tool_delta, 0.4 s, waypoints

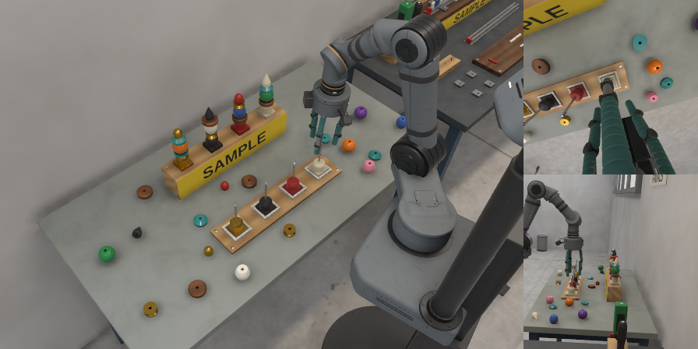R 174 1035 1010, -5 100 0, 40 2 92, 64. Base. Camera 2027, 0 76 65, 100 0 0

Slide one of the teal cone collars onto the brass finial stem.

R520567481498497534500 B500500500
